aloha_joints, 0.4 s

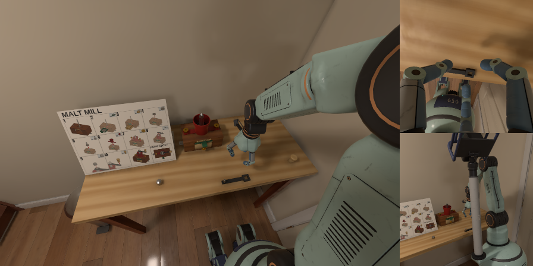R joints 7 5 127 2 38 102, 338 -40 909, 0 0 -100, -35 -94 0, 54, tips 0 -35 147, 31 17 147, -30 17 146. Torso joints 215. Base. Camera 51 196 1458, 62 -12 -77, -19 -98 0
[0.116, 0.089, 2.217, 0.038, 0.659, 1.781, 0.38, 0.000, -0.035, 0.147, 0.031, 0.017, 0.147, -0.030, 0.017, 0.146, 0.215, 0.000, 0.000, 0.000]

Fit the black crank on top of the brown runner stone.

[0.160, 0.068, 2.346, 0.045, 0.555, 2.427, 0.38, 0.000, -0.034, 0.147, 0.031, 0.017, 0.146, -0.030, 0.017, 0.146, 0.215, 0.000, 0.000, 0.000]
